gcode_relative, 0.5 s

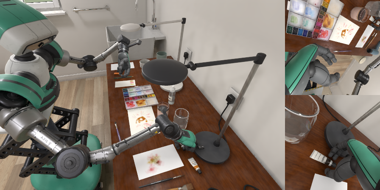R 709 -344 15, 1 0 -100, 100 -10 1, 32, tips 15 23 124, 24 70 126, 7 69 125, -10 40 66, -22 39 60. L 491 55 215, -40 -92 -2, -22 8 97, 28, tips 15 -25 124, 24 -68 125, 7 -68 125, -10 -40 66, -21 -39 59. Camera 456 -689 654, 15 76 -64, 98 -21 -3

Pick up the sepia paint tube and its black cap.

T1 G91 G1 X-0.2 Y0.1 Z2.9 A0.0 B0.0 C0.0 S18.0
T1 M100 (thumb) -0.1 6.8 0.2
T1 M100 (index) 0.0 -9.5 0.0
T1 M100 (middle) -0.6 -9.9 0.4
T2 G91 G1 X-0.1 Y0.4 Z0.2 A0.0 B0.0 C0.0 S27.7
